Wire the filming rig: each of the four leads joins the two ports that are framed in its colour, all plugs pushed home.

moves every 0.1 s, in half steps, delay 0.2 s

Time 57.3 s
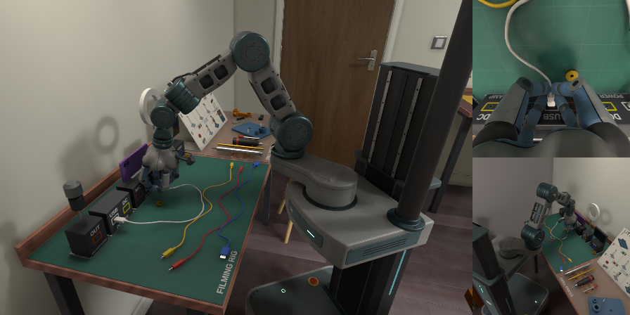C527 R438629447482598505415487450011t500489655i510500655m500519657r479500659e509525452

R480498504i473500481m500465477r538500475
hold
Ri473500480
R486500503
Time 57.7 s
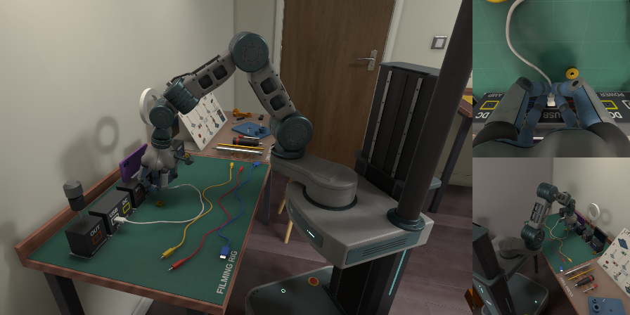C527 R437629447481598505415486450011t500489655i510500654m500519657r479500659e508525452

R482500504
R476500505500500504500t500518489i472500480m500465476r538500474
hold
R477498507501502506500t500518488
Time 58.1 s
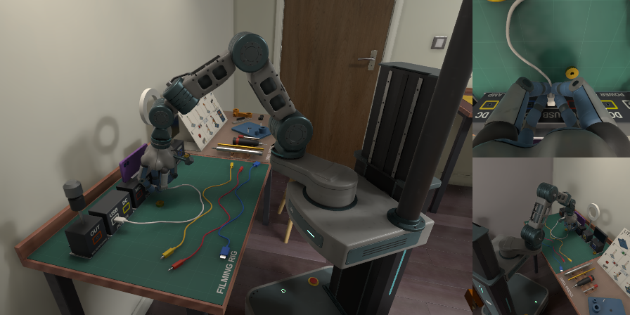C527 R437629447481598506415487449011t500489655i510500654m500519657r479500658e508525452

hold
Rr538500474
R479500506i472500479m500464476r539500474
R484500504r539500473
R490498503
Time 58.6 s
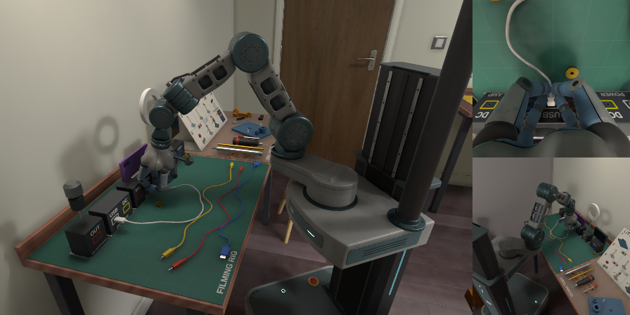C527 R437629447481598506415486450011t500489655i510500654m500519657r480500658e508525452

R496498502m500464475
R502500500i471500479
Rt500519488
hold
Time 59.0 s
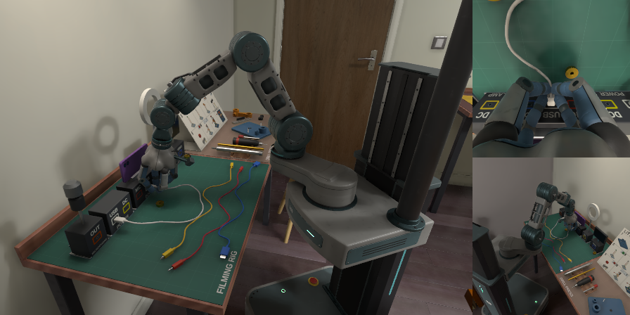C527 R437629447479598506415485450011t500489655i510500654m500519657r479500658e509524452

hold
R502500500t500516490i475500482m500467478r536500476
R504500500t500504496i490500493m500482489r521500488
Rt500489501i509500501m500500498r501500497
R506496499t500484503i516500503m500507500r494500499
R516480496500500496500t500483504i518500504m500507500r494500499
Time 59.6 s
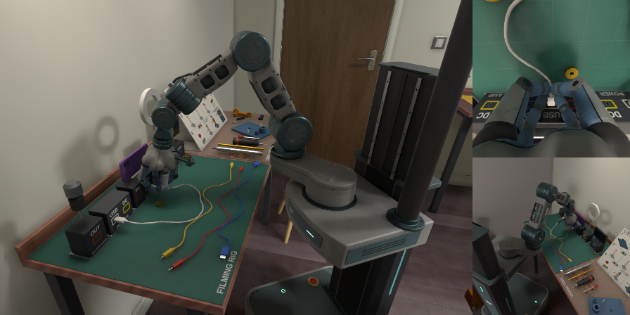C527 R437629447479598506415485450013t500488654i511500654m500520657r479500658e510524452

R527464493497500494500i514500503m500506500r495500499
R533458490t500497500i505500501m500503500r498500499
R531466493500500496500t500501500m500501500r499500500
R521480494500500496500m500499501r501500501
